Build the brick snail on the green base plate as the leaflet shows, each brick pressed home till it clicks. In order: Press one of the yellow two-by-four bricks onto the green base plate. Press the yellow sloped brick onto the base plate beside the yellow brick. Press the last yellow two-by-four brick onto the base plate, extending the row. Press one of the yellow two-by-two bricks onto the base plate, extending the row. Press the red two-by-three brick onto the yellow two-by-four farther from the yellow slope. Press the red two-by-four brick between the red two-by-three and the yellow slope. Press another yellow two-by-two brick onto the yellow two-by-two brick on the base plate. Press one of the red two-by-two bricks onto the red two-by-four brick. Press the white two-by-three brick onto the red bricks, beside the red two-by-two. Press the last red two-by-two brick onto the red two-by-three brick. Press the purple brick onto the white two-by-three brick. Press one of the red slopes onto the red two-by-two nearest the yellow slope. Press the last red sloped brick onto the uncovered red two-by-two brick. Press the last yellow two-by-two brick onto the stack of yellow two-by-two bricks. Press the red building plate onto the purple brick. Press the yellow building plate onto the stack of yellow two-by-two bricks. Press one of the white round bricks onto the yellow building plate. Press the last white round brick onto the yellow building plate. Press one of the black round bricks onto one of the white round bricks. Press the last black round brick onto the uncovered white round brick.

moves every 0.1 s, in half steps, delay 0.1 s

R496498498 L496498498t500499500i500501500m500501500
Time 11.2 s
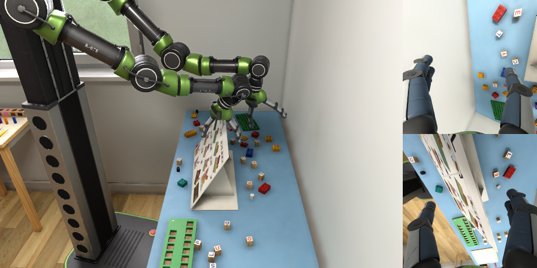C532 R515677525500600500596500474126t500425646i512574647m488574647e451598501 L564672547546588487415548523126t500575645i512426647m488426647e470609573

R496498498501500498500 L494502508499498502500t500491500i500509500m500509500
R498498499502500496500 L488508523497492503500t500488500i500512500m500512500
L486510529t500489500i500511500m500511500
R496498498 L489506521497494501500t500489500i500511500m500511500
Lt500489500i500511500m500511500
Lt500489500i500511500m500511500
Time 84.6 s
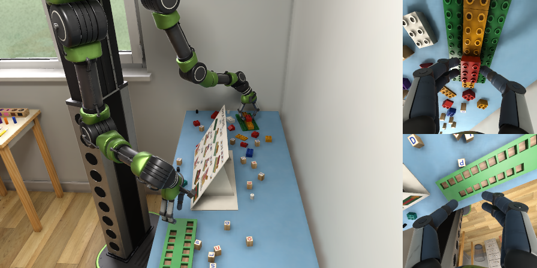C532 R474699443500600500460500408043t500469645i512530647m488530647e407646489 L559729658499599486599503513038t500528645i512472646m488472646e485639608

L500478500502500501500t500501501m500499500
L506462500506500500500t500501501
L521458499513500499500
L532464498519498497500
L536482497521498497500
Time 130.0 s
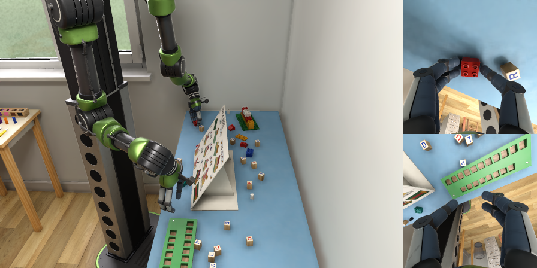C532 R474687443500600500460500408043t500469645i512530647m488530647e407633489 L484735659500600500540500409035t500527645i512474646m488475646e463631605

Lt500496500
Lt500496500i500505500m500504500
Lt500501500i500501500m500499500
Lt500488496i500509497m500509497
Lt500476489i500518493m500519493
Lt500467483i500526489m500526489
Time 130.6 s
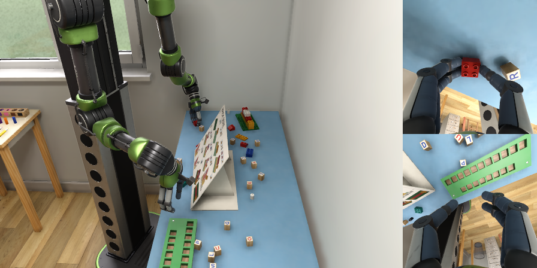C532 R473687443500600500460500408043t500469645i512530647m488530647e407633489 L484736659500600500540500409029t500524645i512478646m488478646e463631605

L500496500m500526489
L498480499t500470485i500526489
L502458499500498500500t500471486m500527489
L519434497500492500500
L544416497500482500500
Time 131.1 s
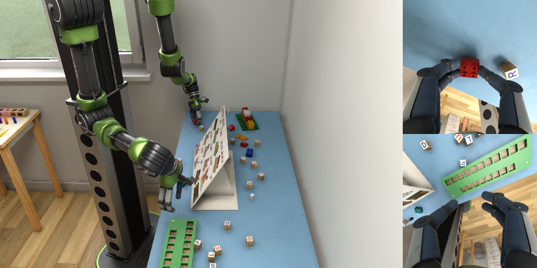C532 R474686443500600500460500408043t500469645i512530647m488530647e407633489 L485732659500600500541500409025t500521643i512479646m488479646e462632602

L580418494499466502500
L609430494499448502500
L632450494499434502500
L643464492500422500500
L649474492500416500500
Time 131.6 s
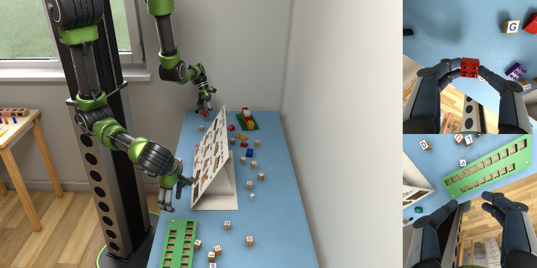C532 R473687443500600500460500408043t500469645i512530647m488530647e407633489 L503719658498600500566502425025t500521643i512479646m488479646e464633596

L651476491500410500500
L651478493502410501500
L651478493502410501500
L651480493502416499500
L651482493504422499500
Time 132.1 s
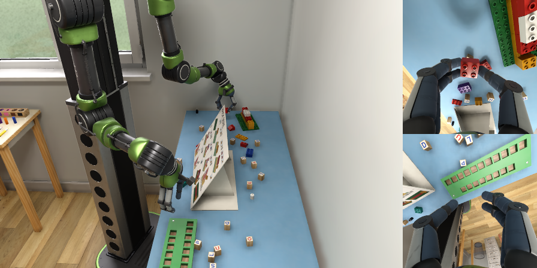C532 R474687443500600500460500408043t500469645i512530647m488530647e407633489 L529715657495600499595504469025t500521643i512479646m488479646e468632595

L645490493504434499500
L630500493502448499500
L595514494503468497500
L557524496
L524522496501494498500
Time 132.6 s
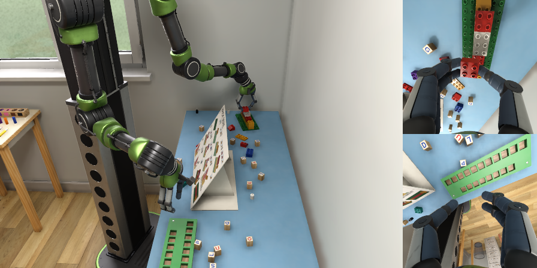C532 R474687443500600500460500408043t500469645i512530647m488530647e407633489 L556714656495600499599505512025t500521643i512479646m488479646e480629601

hold
L501504498
hold
hold
hold
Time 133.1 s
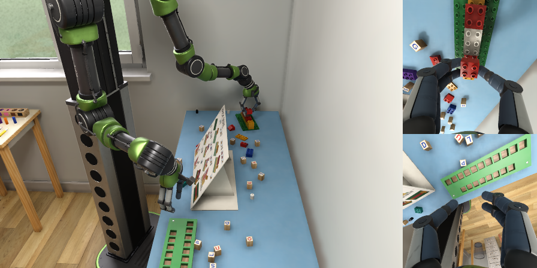C532 R474687443500600500460500408043t500469645i512530647m488530647e407633489 L560717656496600499599504514025t500521643i512479646m488479646e483628602

L498506499
L499512498501500502500
L496522499
L496526499
L496528501
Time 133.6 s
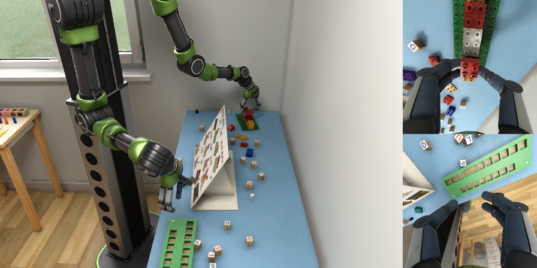C532 R474687443500600500460500408043t500469645i512530647m488530647e407633489 L560719655495600500599505514025t500521643i512479646m488479646e484628603

L498524501
L499516502t500472487i500527488m500527488
L498510501
L498506499
L498504499
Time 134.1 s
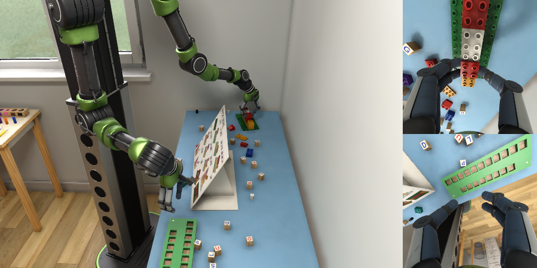C532 R474687443500600500460500408043t500469645i512530647m488530647e407633489 L560723656494600500599506514025t500521644i512479646m488479646e486627605

hold
hold
hold
L498506499499500502500
L498512499499500504500
L498520499498500506500
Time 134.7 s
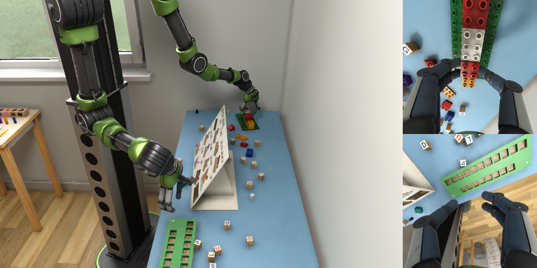C532 R474687443500600500460500408043t500469645i512530647m488530647e407633489 L560724656494600500599506514025t500521643i512479646m488479646e487626606

L499526498498500508500
L499528498498500508500
L497526497t500471486i500526490m500526490
L496526499499500502500
L494522498501500496500t500478491i500521493m500521493
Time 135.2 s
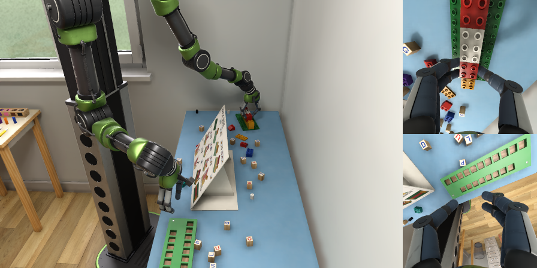C532 R473687442501600500460501408043t500469645i512530647m488530647e407633489 L560725656491600499599509514025t500519642i512478646m488478646e491624608

L492508498500500494500t500493498i500508498m500508498
L492496498500500492500t500501500i500500501m500500501
L492492498t500503500i500499500m500499500
Lt500503500i500497500m500497500
Lt500502500
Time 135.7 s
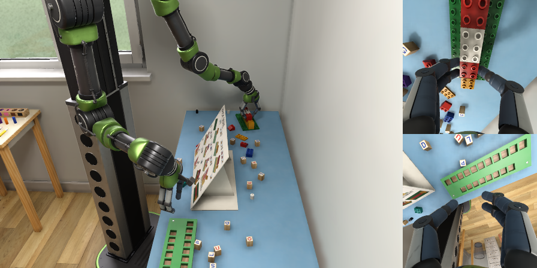C532 R474687443500600500460500408043t500469645i512530647m488530647e407633489 L560725656494600500599506514029t500522643i512476647m488476646e487626605

L496494499i500498500m500498500
Lt500501500
hold
hold
L498480499t500502501i500497500m500497500
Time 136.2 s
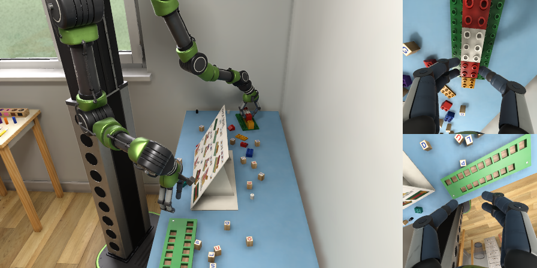C532 R474687443500600500460500408043t500469645i512530647m488530647e407633489 L560725656495600500599505514033t500524643i512474646m488474646e486626605

L493464496500504500500t500504502
L466456479498522499500t500505502i500497500m500497500
L437460458498542499500t500505501
L414478444497568497500t500503501
L403496437497586497500t500502501
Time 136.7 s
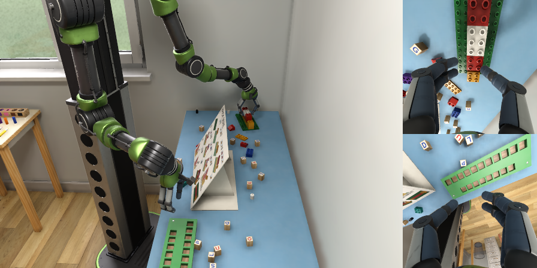C532 R474687443500600500460500408043t500469645i512530647m488530647e407633489 L556719653495600500600505505041t500529645i512471646m488471646e480629601

L405510437497596495500
L410516441495600495500
L416520442495602497500
L415520444497604497500
L414522442497604497500
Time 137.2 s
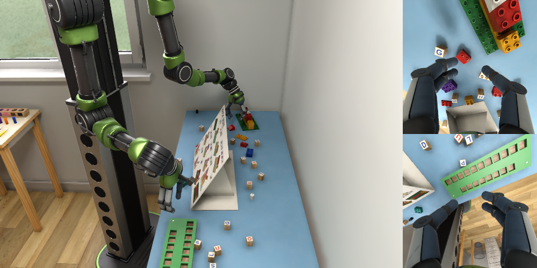C532 R474687443500600500460500408043t500469645i512530647m488530647e407633489 L538720642497600500584503446043t500531646i512470646m488471646e469633593

L410522441497604497500
L408522440497596497500
L412522441499586498500
L426518451499566498500
L444514462500548500500
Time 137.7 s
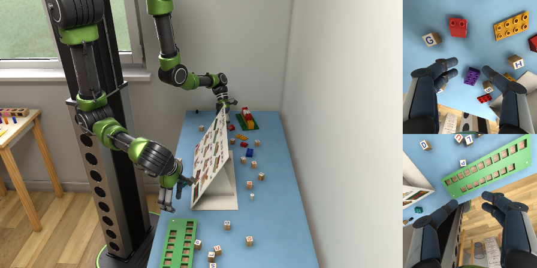C532 R474687443500600500460500408043t500469645i512530647m488530647e407633489 L519725629500600501526501403043t500531646i512470646m488471646e462634586

L465508476
hold
hold
L496500499500502500500
hold
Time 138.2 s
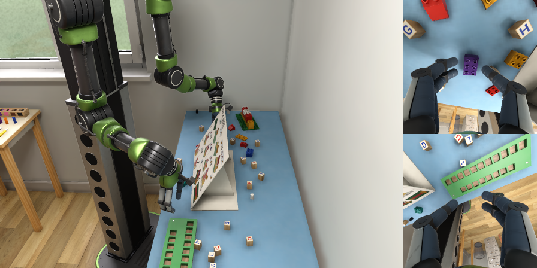C532 R474687443500600500460500408043t500469645i512530647m488530647e407633489 L513727625500600501510501400043t500531646i512470646m488471646e460634584

hold
hold
L496510499t500498500i500502500m500502500
L493522496t500494498i500504499m500504499
L493532496498500499500t500498500i500502500m500502500
L493536496t500493498i500505499m500505499
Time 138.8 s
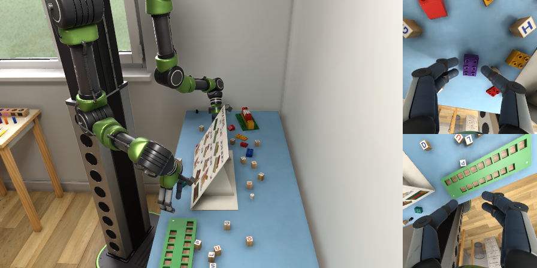C532 R474687443500600500460500408043t500469645i512530647m488530647e407633489 L513729625500600501510501400038t500528645i512473646m488473646e460634584

L496534499t500501501i500500501m500500501
L496528499t500498501i500503501m500503501
L498520499t500497501i500504501m500503501
L498514499i500505500m500505500
Lt500495500i500506500m500505500
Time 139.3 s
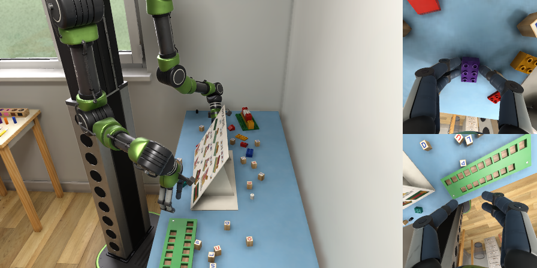C532 R474687443500600500460500408043t500469645i512530647m488530647e407633489 L512735624500600500510500400030t500524646i512477647m488477647e463634587

Lt500499500i500501500m500502500
Lt500488496i500510497m500509497
Lt500475489i500520493m500519493
Lt500466482i500527488m500527489
Lt500468483m500526489
Li500528488m500527489
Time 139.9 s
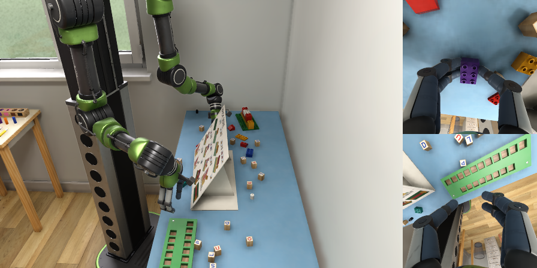C532 R474687443500600500460500408043t500469645i512530647m488530647e407633489 L512736624500600500510500400025t500520644i512478647m488478646e463634587

hold
L498496501
L498484501
L500466500
L512442495500506500500
L529424491500516500500
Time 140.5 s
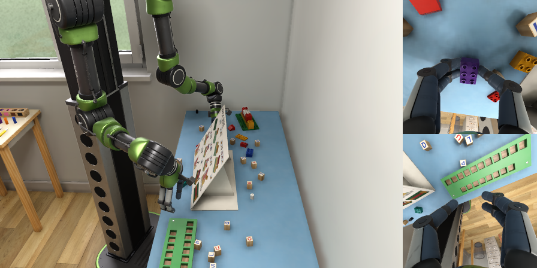C532 R474687443500600500460500408043t500469645i512530647m488530647e407633489 L512733624500600500510500400025t500520644i512478647m488478646e462634586

L560426483500540500500
L587442476500560500500
L603464471500570500500
L600480473500566500500
L583490476500552500500
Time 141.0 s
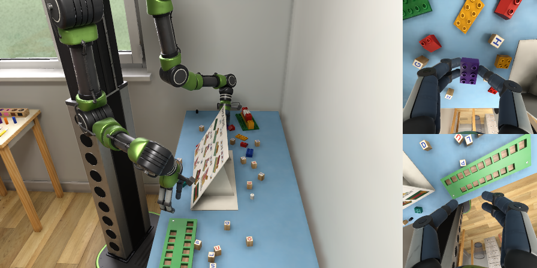C532 R474687443500600500460500408043t500469645i512530647m488530647e407633489 L528721620500600500474500404025t500520644i512478647m488478646e469633589

L560496483498536499500
L534496488
hold
L503498497
hold
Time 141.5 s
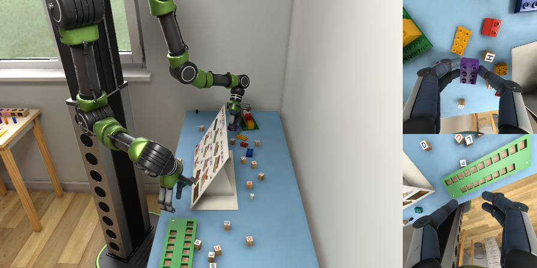C532 R474687443500600500460500408043t500469645i512530647m488530647e407633489 L536721618500600500459500409025t500520644i512478647m488478646e475632592

L500500500501500498500t500470485m500528488
hold
hold
B500501500
B497508500
B492521500
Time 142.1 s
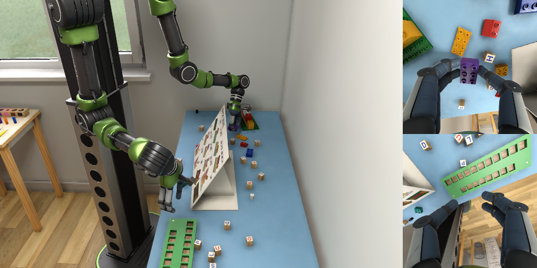C532 R474687443500600500460500408043t500469645i512530647m488530647e407633489 L536721618501600500459500409025t500520644i512478647m488478646e475632592

B486535499
B483546499
B481552499
B480552500
B482547500
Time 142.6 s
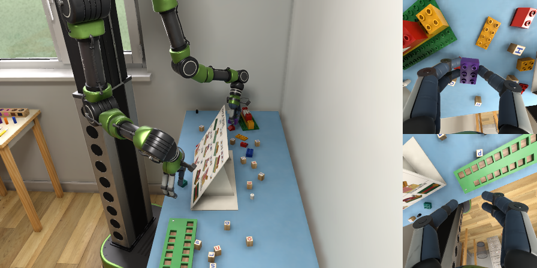C532 R474686467500600500460500408043t500469645i512530647m488530647e408633516 L538721642501600500459500409025t500520644i512478647m488478646e477632619

B486536500
B492523499
hold
hold
hold
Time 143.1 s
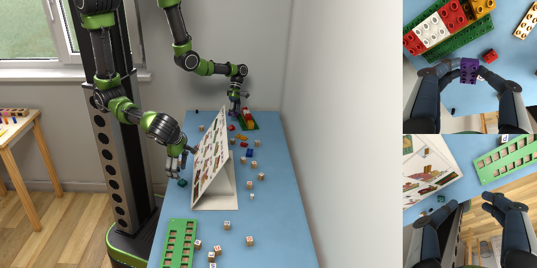C532 R475686481500600500460500408043t500469645i512530647m488530647e409633527 L539721656501600499459500409025t500520644i512478647m488478646e477632630

hold
hold
hold
hold
hold
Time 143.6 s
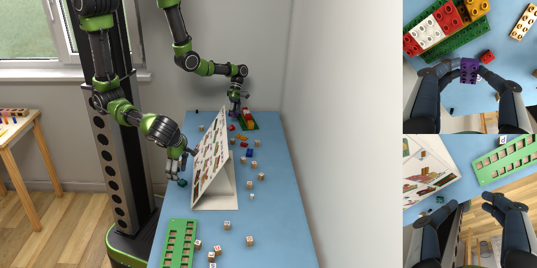C532 R475686481500600500460500408043t500469645i512530647m488530647e409633527 L539721655501600500459500409025t500520644i512478647m488478646e478632630

hold
hold
Lt500471486i500529487
hold
L498498501
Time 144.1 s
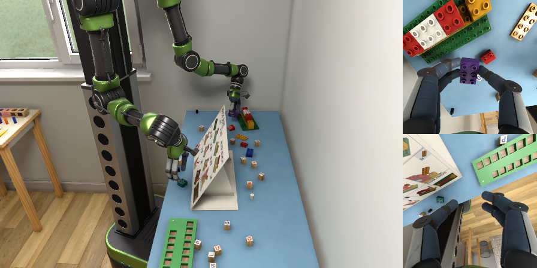C532 R475687480500600500460500408043t500469645i512530647m488530647e409633527 L539721655501600500459500409025t500520644i512478647m488478646e478632630

hold
L503494503501508498500
L513488505501518496500
L524482510504536493500
L531476514507556487500
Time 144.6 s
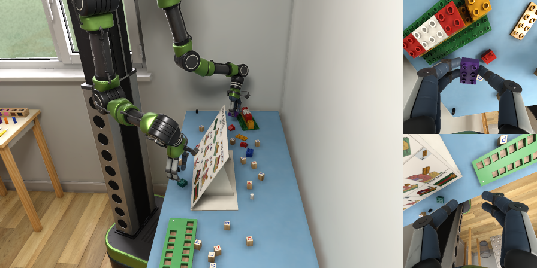C532 R475687480500600500460500408043t500469645i512530647m488530647e409633527 L539720656501600500455501410025t500520644i512478647m488478646e478632630

L537472518510574486500
L541470519511586488500
L544468520512592493500
L548468521513596497500
L552474522510588503500
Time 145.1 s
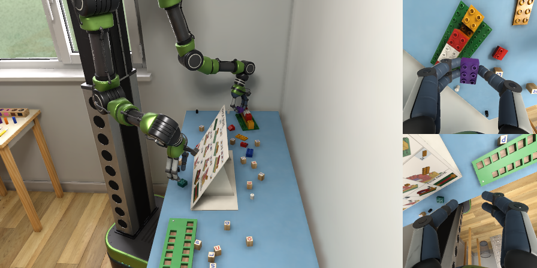C532 R475687480500600500460500408043t500469645i512530647m488530647e409633527 L548715660511599504416511447025t500520644i512478647m488478646e484630631

L557482525504574507500
L548496521499550510500
L533508515496528514500
L514512508
L503508503
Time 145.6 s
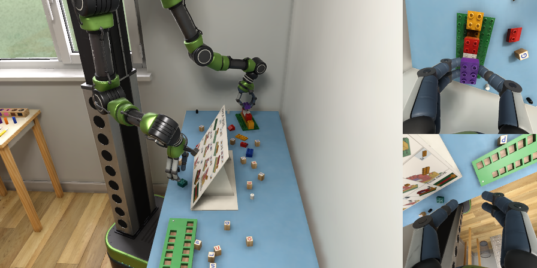C532 R475687480500600500460500408043t500469645i512530647m488530647e409633527 L557713663507600502402507484025t500520644i512478647m488478646e496626635

hold
hold
L496498499500500500500
hold
hold
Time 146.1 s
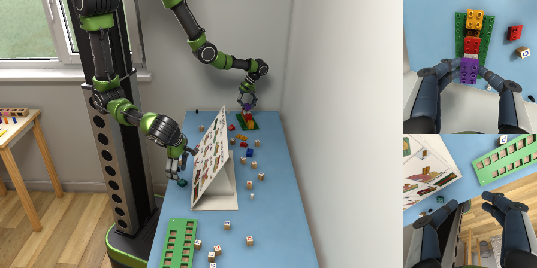C532 R475687480500600500460500408043t500469645i512530647m488530647e409633527 L558714664505600501401505486025t500520644i512478647m488478646e499624636

L498504499
L499514498498498501500
L497520497
L499520498
L498516499
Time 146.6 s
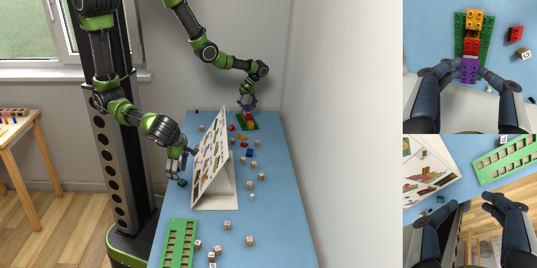C532 R475687480500600500460500408043t500469645i512530647m488530647e409633527 L558717664504600500401504485025t500520644i512478647m488478646e501623637

L498512499
L498508499
L498504499
hold
hold
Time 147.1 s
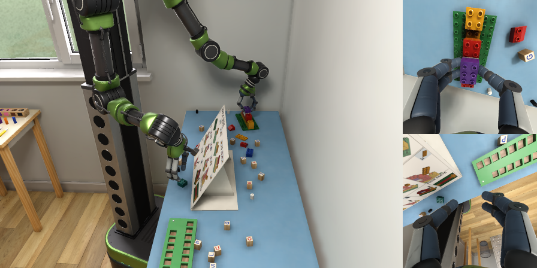C532 R475687480500600500460500408043t500469645i512530647m488530647e409633527 L558719664504600500401504485025t500520644i512478647m488478646e502622637

hold
Lt500472487i500529486m500528487
hold
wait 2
Lt500479492i500521492m500520493
Lt500494498i500506498m500506498
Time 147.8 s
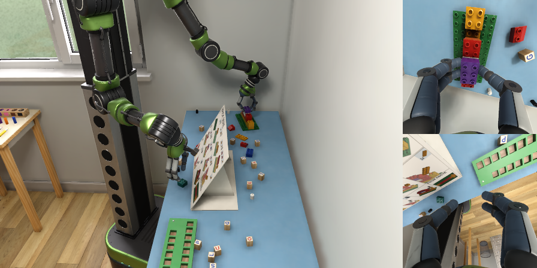C532 R475687480500600500460500408043t500469645i512530647m488530647e409633527 L558719664504600500401504485025t500521644i512479646m488479646e502622637

Lt500501500i500499500m500499500
Lt500502500i500498500m500498500
Lt500503500i500497500m500497500
Lt500504500i500495500m500496500
Lt500505500i500495500m500495500
hold
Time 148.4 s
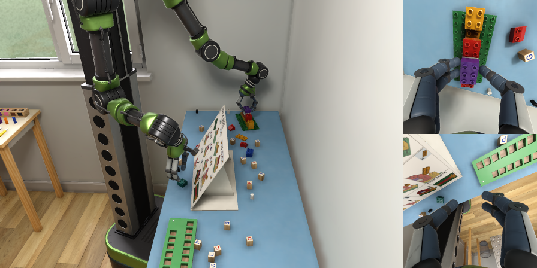C532 R475687480500600500460500408043t500469645i512530647m488530647e409633527 L558719664504600500401504485034t500526645i512474646m488474646e502622637

hold
Lt500501501
L496494499t500501501
L494478498
L488466499499500502500
L475462502501500504500
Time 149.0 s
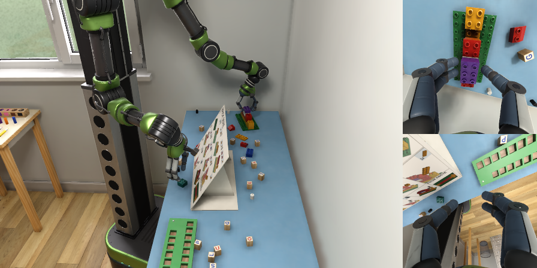C532 R475687481500600500460500408043t500469645i512530647m488530647e409633527 L558718664504600500401504485041t500530646i512471647m488471646e500623637

L462470502500500506500
L462486504
L466500504499502504500
L477512502
L485522500
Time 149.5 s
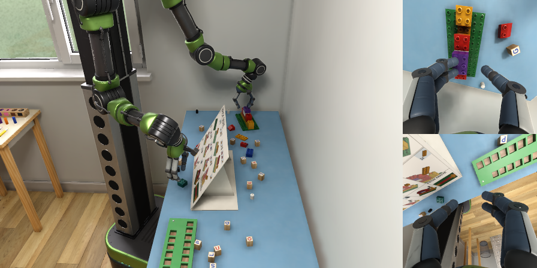C532 R475687480500600500460500408043t500469645i512530647m488530647e409633527 L552714664501600500401501485041t500530646i512471647m488471646e495626635

L492526500
L494528498
L492530498i500499501m500499501
L490530497m500498502
L492528498
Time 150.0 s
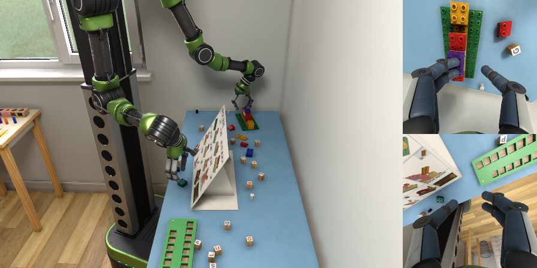C532 R475687480501600500460500408043t500469645i512530647m488530647e409633527 L551716664502600500401502486039t500530646i512473645m488474645e495626635

L492524498i500497503m500496503
L494506498
L496490499i500496503m500495503
L498488499i500496503
L500490500m500496502
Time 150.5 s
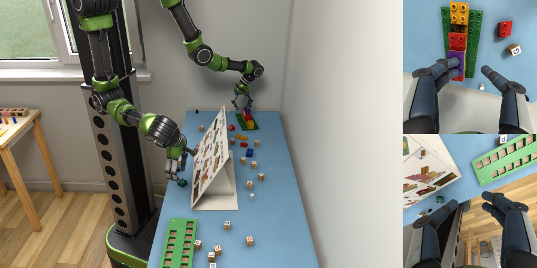C532 R475687480500600500460500408043t500469645i512530647m488530647e409633527 L550716664502600500401502486041t500530646i512471647m488472647e494627635

hold
Li500499500
Lm500499500
Li500501499m500502499
L498496499i500502499
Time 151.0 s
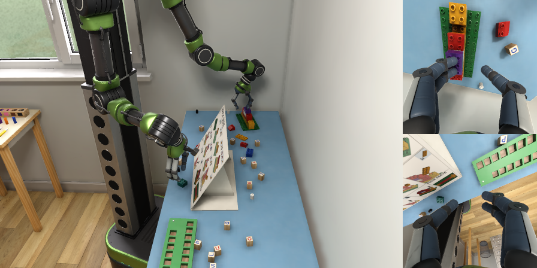C532 R475687480500600500460500408043t500469645i512530647m488530647e409633527 L551715664500600499401500486044t500530646i512469648m488469648e495626635

L498492499i500502499m500502499
L502488501i500501499m500501499
L512488503498500491500
L526492505496500484500
L536496505
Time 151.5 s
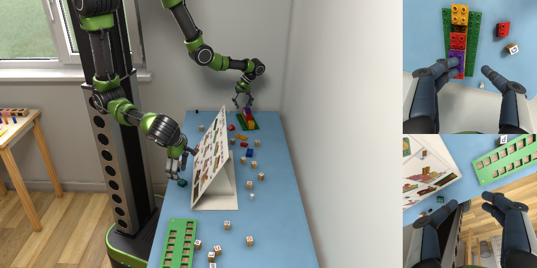C532 R475687480500600500460500408043t500469645i512530647m488530647e409633527 L552714664502600499401502486041t500530646i512471647m488471647e494626635

L538500506
L530510504
L514522502
L504528499
L498528499
